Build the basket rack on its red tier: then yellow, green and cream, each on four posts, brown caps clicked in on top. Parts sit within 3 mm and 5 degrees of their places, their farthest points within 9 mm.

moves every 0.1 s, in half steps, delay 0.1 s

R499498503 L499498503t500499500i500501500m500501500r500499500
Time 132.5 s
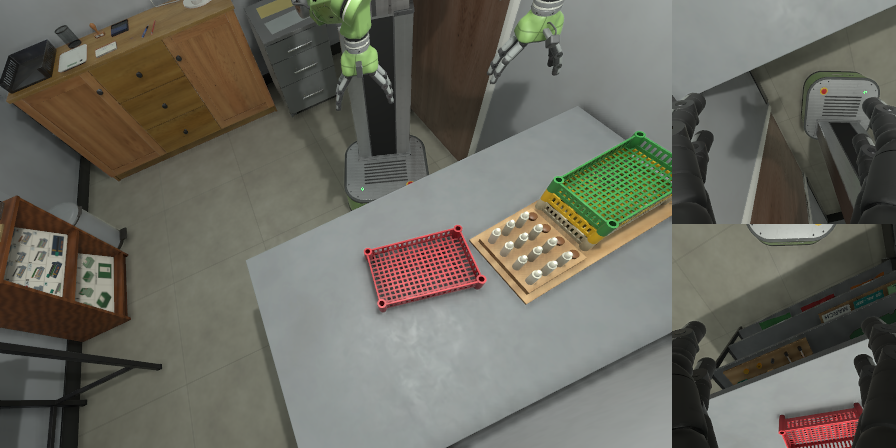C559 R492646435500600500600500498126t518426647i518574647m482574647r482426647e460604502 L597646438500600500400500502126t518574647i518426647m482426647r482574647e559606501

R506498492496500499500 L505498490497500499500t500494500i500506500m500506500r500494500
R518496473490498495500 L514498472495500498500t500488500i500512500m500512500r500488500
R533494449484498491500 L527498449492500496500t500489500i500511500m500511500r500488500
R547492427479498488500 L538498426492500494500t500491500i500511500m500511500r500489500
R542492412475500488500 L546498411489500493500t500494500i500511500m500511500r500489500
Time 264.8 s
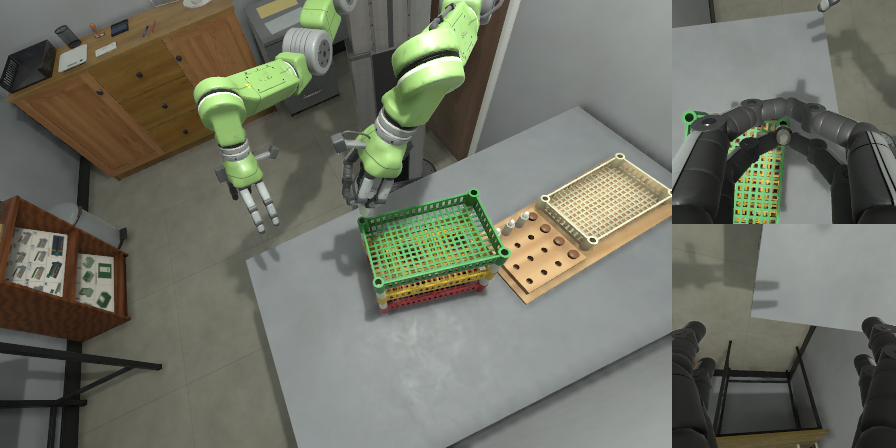C559 R422643349488596473563487423126t518426647i518574647m482574647r482426647e462605433 L486619334452587489476500597000t518506641i518496640m482488645r482511646e546579412

Lt500491495i500514492m500528484r500472484
Lt500497499i500505498m500519491r500480491
Lt500504501i500496502m500510496r500490496
Lt500509503i500489505m500502499r500498499
hold
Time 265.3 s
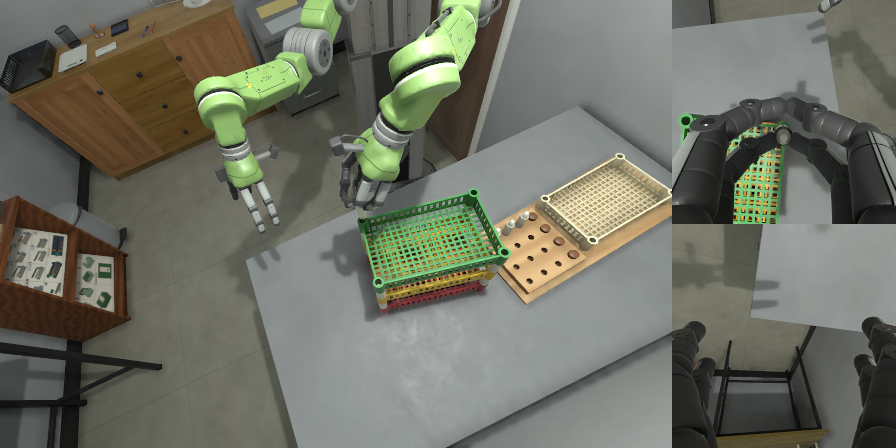C559 R423643349488596473563487423126t518426647i518574647m482574647r482426647e462605433 L485621334451587488476500597000t518509642i518494642m482488645r482511646e546580412

Lt500498499i500503499m500512495r500488495
Lt500481491i500525486m500529484r500471484
Lt500471482i500538471m500542470r500458469
Lt500478486i500530477
Lt500485491i500521486m500535478r500465477
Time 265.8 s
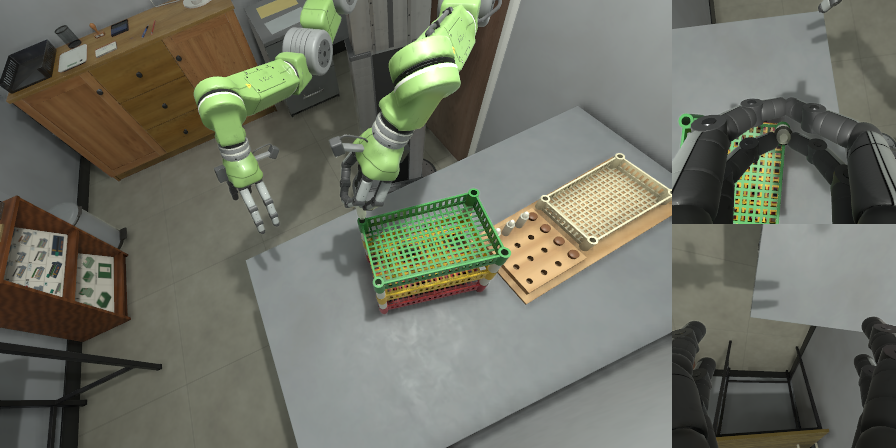C559 R423643349488596473563487423126t518426647i518574647m482574647r482426647e462605433 L485621334451587488476500597000t518506641i518496640m482489645r482511645e546580412

L501504502t500492495i500513493m500527485r500473484
L496516501501502497500t500498499i500504498m500518491r500481491
L496524501t500505502i500494503m500509497r500491497
L499524503t500509503i500488505m500502499r500498499
L501522504t500508503
L504524505t500491496i500512494m500520490r500479490
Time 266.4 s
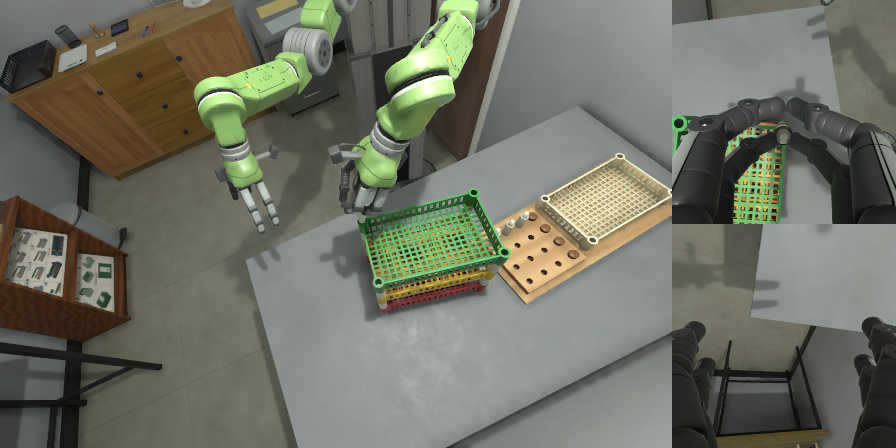C559 R422643349488596473563487423126t518426647i518574647m482574647r482426647e462605433 L484625334452587489477499597004t518511643i518491643m482488645r482512646e545581411

L504532505t500476487i500533479m500536478r500464478
L503536503t500472483i500537473m500541471r500458470
L501532502t500482489i500525483m500538475r500462474
L501524502t500489494i500517490m500531482r500469482
L503516503t500496498i500508496m500523489r500477489
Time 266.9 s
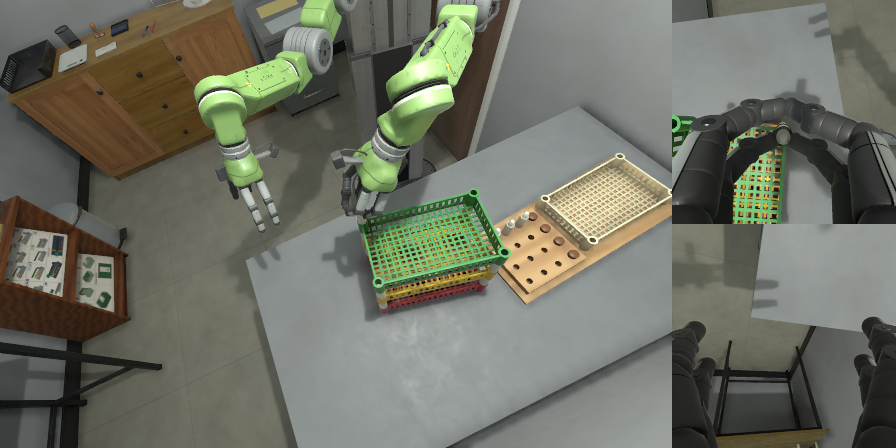C559 R423643350488596473563487423126t518426647i518574647m482574647r482426647e462605433 L484628334452587488477500597000t518505641i518496640m482488645r482511645e545582411

L503508503t500502501i500499501m500514495r500486495
L503504503t500509503i500490504m500504499r500496499
Lt500509503i500489505m500502500r500497500
Lt500499500i500501500m500511496r500488495
Lt500482492i500523487m500528485r500471484
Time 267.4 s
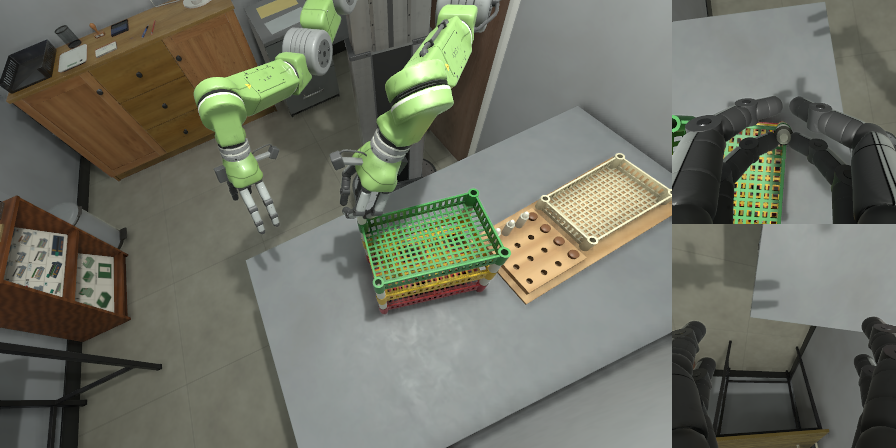C559 R422643349488596473563487423126t518426647i518574647m482574647r482426647e462605433 L484628334452587489477500597009t518513644i518488644m482488645r482512645e545582411

L501504504t500471482i500538472m500541470r500458469
Lt500478486i500529478m500541471r500459470
Lt500486492i500520488m500534479r500466479
Lt500493496i500512494m500526486r500473486
Lt500499499i500503499m500517492r500482492
Lt500506502i500494503m500508497r500492497
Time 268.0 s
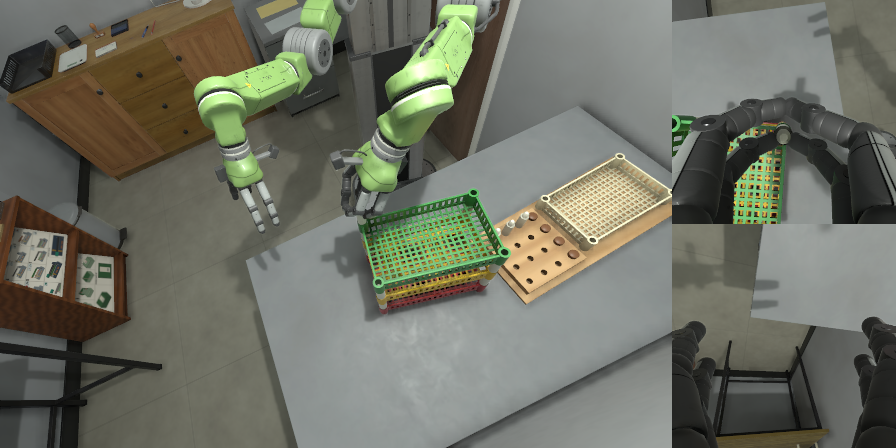C559 R423643349488596473563487423126t518426647i518574647m482574647r482426647e462605433 L484628334452587489477500597000t518506641i518496640m482488645r482511645e545582411

Lt500507502i500491504m500505498r500495498
L501502504t500510503i500488504m500500499r500500499
L501500504t500512503i500486504m500494501r500506501
Lt500510503i500488503m500491502r500509502
Lm500491502r500509502
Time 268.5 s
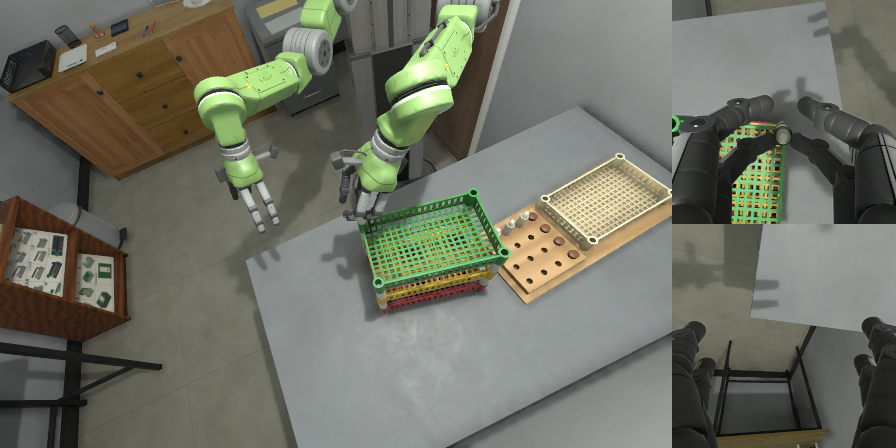C559 R423643349488596473563487423126t518426647i518574647m482574647r482426647e462605433 L484628334452587489477500597018t518518645i518484645m482487645r482513645e545582411

Lt500502501i500497501m500495501
L503490503t500499500r500502500
L508472504i500501500
L522462509498496501500
L554468522499490503500t500499500
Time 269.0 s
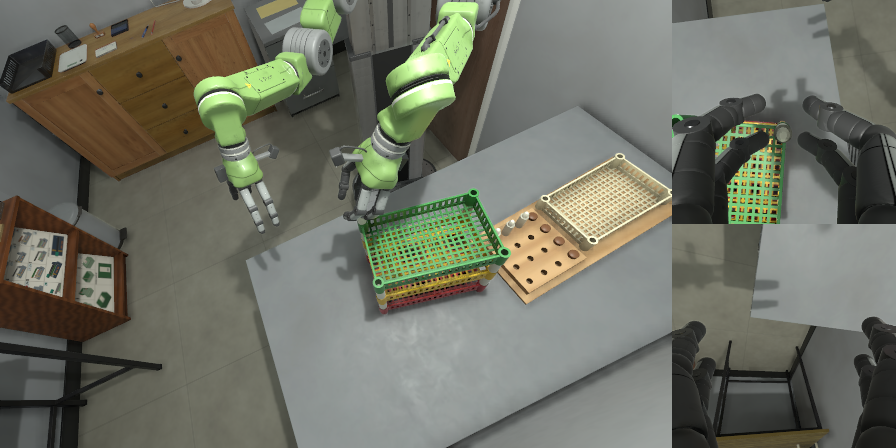C559 R422643349488596473563487423126t518426647i518574647m482574647r482426647e462605433 L485625334452587489476500597030t518523646i518477647m482479647r482521647e545581411

Re499498498 L586484534498486505500i500501500e549536551
Re499496498 L605498540498484505500e559546560
L611508540498482507500t500499501i500502500
L613512535498482507500
L613516529498480505500t500499500
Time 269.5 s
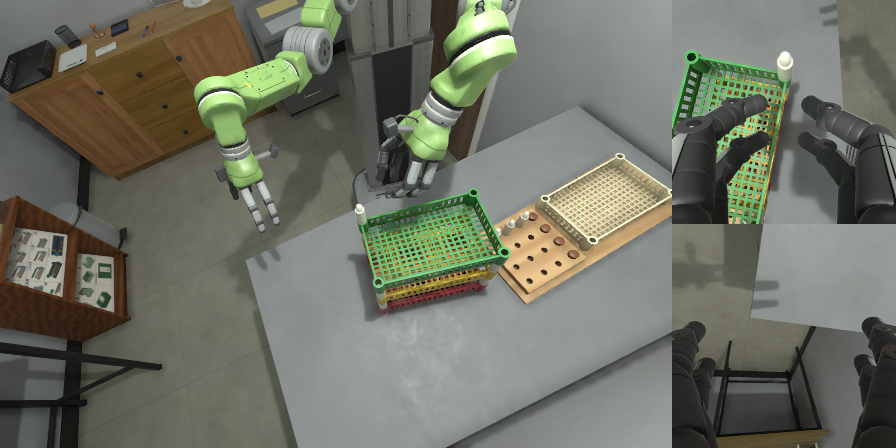C559 R423643350488596473563487423126t518426647i518574647m482574647r482426647e462604433 L507623342450584480463501593027t518522647i518478647m482479647r482521647e557589425

L613518521498480505500
L615518514498480505500
L616518507498480507500
L616518499496478508500
L614518488496478506500
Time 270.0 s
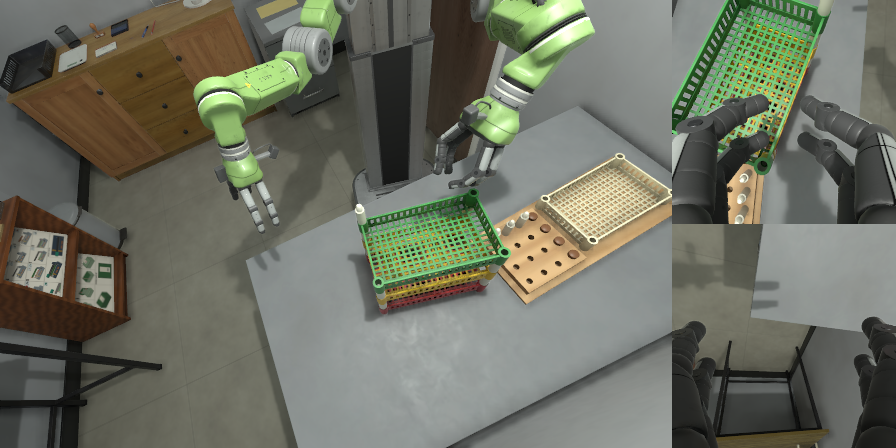C559 R422643349488596473563487423126t518426647i518574647m482574647r482426647e462604433 L536627345450581469447501585025t518521647i518479647m482479647r482521647e569595439

L609526480496478506500
L596544478498480505500
L577568478498482505500
L554590484499488503500
L535604490498492501500
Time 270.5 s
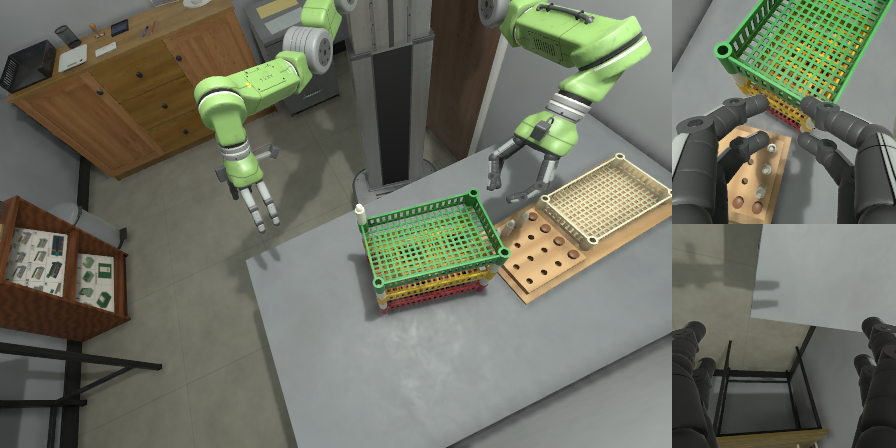C559 R423643349488596473563487423126t518426647i518574647m482574647r482426647e462604433 L560638339452577458434499575025t518521647i518479647m482479647r482521647e575600441

L522612497497494499500
L513606500
L505592502
L503572501
L501552502
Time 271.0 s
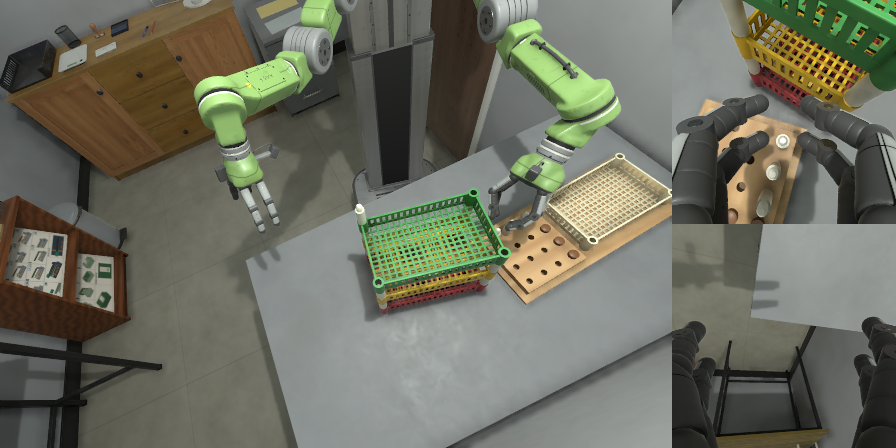C559 R423643349488596473563487423126t518426647i518574647m482574647r482426647e462604433 L565662338453577456431500573025t518521647i518479647m482479647r482521647e577609441

L501532502
L499514503
hold
hold
L501498502
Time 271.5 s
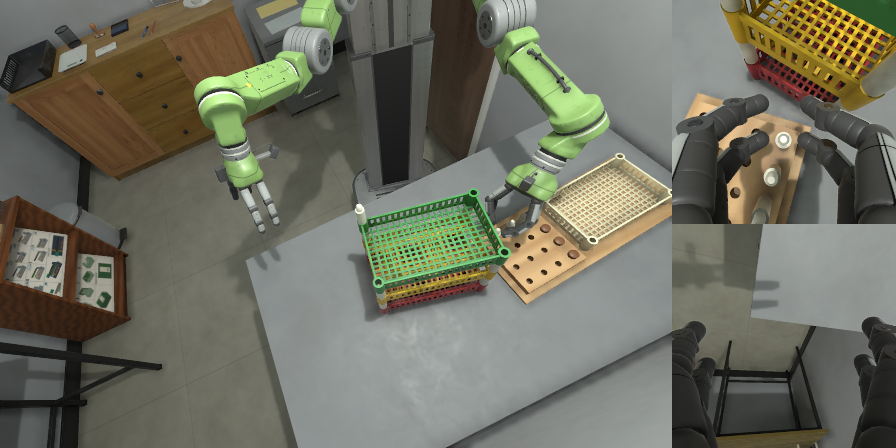C559 R423643349488596473563487423126t518426647i518574647m482574647r482426647e462604433 L565670338454577456431500573025t518521647i518479647m482479647r482521647e577611441

L501506502t500496500i500506500m500505500r500495500
L501520502501498502500t500495500m500506500r500494500
L501532502t500495500i500506500m500506500r500494500
L500532500t500495500i500505500m500506500r500494500
L501524502t500497499i500505498m500504498r500495498
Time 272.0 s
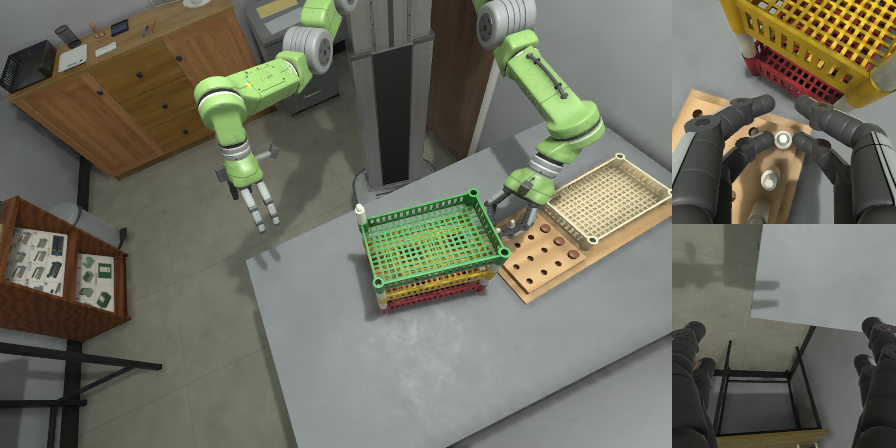C559 R423643349488596473563487423126t518426647i518574647m482574647r482426647e462604433 L565675338453577456431499572014t518515647i518485647m482485647r482515647e577612440

Lt500488495i500518492m500518492r500482492
L501502502t500480490i500529484m500529484r500471484
Lt500481490i500527484m500531482r500469482
Lt500489494i500516491m500525487r500476487
Lt500496498i500506497m500515494r500485494
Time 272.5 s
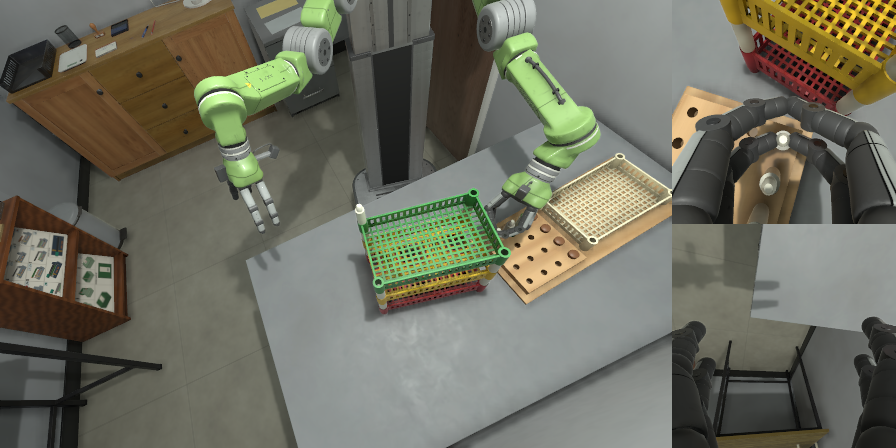C559 R423643349488596473563487423126t518426647i518574647m482574647r482426647e462604433 L565677338453577456431500572000t518507644i518497642m482488645r482511645e577613440

L501492502t500504501i500496502m500505499r500495499
L501474502t500505501i500494502m500504499r500497499
L501452502t500504501i500495502m500504499
L499430503t500497499i500504498m500512495r500489495
L499412503t500487495i500517491m500523489r500477489
L498396501t500479489i500528482m500534479r500466479
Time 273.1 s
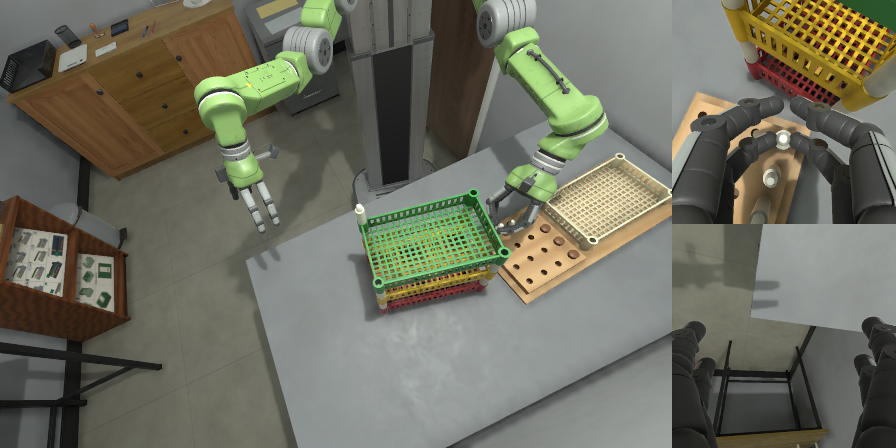C559 R423643349488596473563487423126t518426647i518574647m482574647r482426647e462604433 L565669338454577455431500572002t518511645i518493644m482487646r482512646e577611441

L495388498t500483490i500524485m500533480r500467480
L492382494t500490494i500514492m500525487r500475487
L489382491500500500500t500498498i500505498m500516493r500485493
L483384489t500505501i500495502m500506498r500494498
Re499498498 L475388483500498500500t500506502i500492503m500503499r500497499e498470469
